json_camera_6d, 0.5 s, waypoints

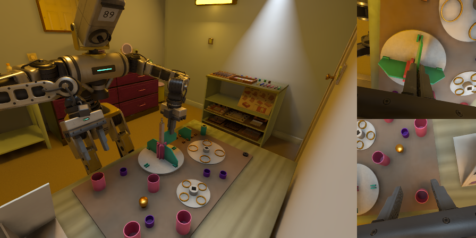R -258 103 546, 29 94 20, -59 34 -73, 53. L -34 55 786, -12 91 38, 75 34 -56, 2. Base. Camera 547, 6 -89 -46
{"right": {"position": [-0.258, 0.103, 0.546], "rotation": [0.754, -0.094, -0.650, -0.590, 0.339, -0.733], "gripper": 0.053}, "left": {"position": [-0.034, 0.055, 0.786], "rotation": [0.645, -0.220, 0.732, 0.754, 0.339, -0.563], "gripper": 0.002}, "base": [0.000, 0.000, 0.000]}

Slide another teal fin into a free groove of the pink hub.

{"right": {"position": [-0.258, 0.103, 0.546], "rotation": [0.754, -0.094, -0.650, -0.590, 0.339, -0.733], "gripper": 0.053}, "left": {"position": [-0.037, 0.094, 0.807], "rotation": [0.644, -0.219, 0.732, 0.755, 0.338, -0.563], "gripper": 0.000}, "base": [0.000, 0.000, 0.000]}
